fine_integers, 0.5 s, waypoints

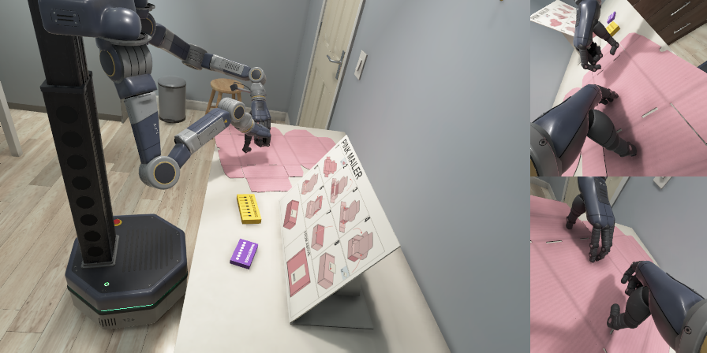R 492 -93 40, 13 6 -99, 90 42 14, 28, tips 16 17 107, 16 77 107, 6 43 74, -10 40 66, -22 39 60. L 524 68 15, 1 -3 -100, 0 100 -3, 96, tips 15 11 123, 21 -106 124, 4 -106 125, -13 -107 122, -28 -104 102. Base. Camera 178 -1123 660, 28 78 -56, 96 -24 15
49209,-9347,3997,16396,25859,1792,2824,1580,1679,10660,1610,7667,10712,608,4340,7413,-1025,4033,6629,-2155,3926,5953,52396,6813,1502,41,31294,-411,9600,1529,1109,12251,2108,-10573,12421,399,-10647,12504,-1252,-10689,12155,-2813,-10438,10221,0,0,0

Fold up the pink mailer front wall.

42907,-6767,8539,16400,25880,1781,2790,1554,1693,10635,1567,7683,10742,607,4391,7396,-1037,4045,6643,-2153,3871,5920,52248,6829,-4,7,31407,430,9600,1590,805,12322,2108,-10566,12423,34,-10889,12618,-1253,-10690,12154,-2813,-10438,10221,-26,-8,-1
